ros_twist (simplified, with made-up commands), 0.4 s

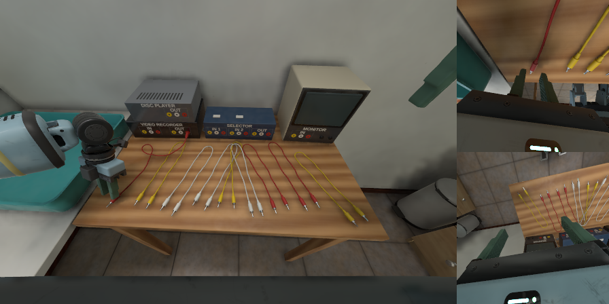R 401 -334 372, 0 0 -100, 0 100 0, 110. L 418 368 43, -38 14 -91, -35 -94 0, 28. Base. Head 0 49. Camera 202 0 481, 66 0 -75, 0 -100 0

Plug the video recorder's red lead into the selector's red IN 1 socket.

right_twist: {linear: {x: 0.000, y: 0.000, z: 0.000}, angular: {x: 0.00, y: 0.00, z: 0.00}}
right_gripper: {position: 0.110}
left_twist: {linear: {x: -0.003, y: 0.000, z: -0.060}, angular: {x: 0.00, y: 0.00, z: -0.08}}
left_gripper: {position: 0.028}
cmd_vel: {linear: {x: 0.000, y: 0.000}, angular: {z: 0.000}}
head: {pan: 0.00, tilt: 0.00}
